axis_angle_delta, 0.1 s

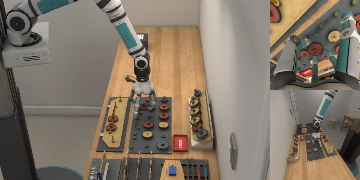R 575 -137 66, 1 0 -100, 97 -26 1, 46, tips 0 -30 146, 99 -32 140, 19 25 146, -18 26 146, -100 -32 140. Base. Camera 293 -1779 1173, 12 84 -52, 99 -17 -4

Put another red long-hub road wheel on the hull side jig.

position: -4.7 2.3 0.8; rotation: 0.03 0.19 -0.98 2.1; gripper: 3.1; thumb: 0.0 1.7 -0.8; index: -0.6 0.2 0.4; middle: -1.0 -1.2 -0.6; ring: 1.0 -1.4 -0.7; little: -0.1 -0.1 -0.1
base: 0.0 0.0 0.0
